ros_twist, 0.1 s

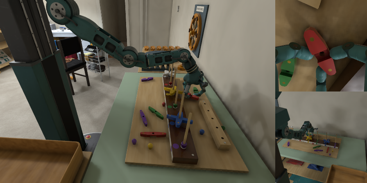R 685 42 22, 0 0 -100, -99 12 0, 31, tips 0 -23 135, 22 12 136, -21 12 135. Base. Camera 476 -694 476, -10 85 -51, 99 11 -1

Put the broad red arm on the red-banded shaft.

twist: {linear: {x: -0.003, y: -0.001, z: 0.065}, angular: {x: 0.00, y: 0.00, z: 0.00}}
gripper: {position: 0.028}
thumb: {thumb_x: 0.000, thumb_y: 0.000, thumb_z: 0.000}
index: {index_x: 0.000, index_y: 0.000, index_z: 0.000}
middle: {middle_x: 0.000, middle_y: 0.000, middle_z: 0.000}
cmd_vel: {linear: {x: 0.000, y: 0.000}, angular: {z: 0.00}}
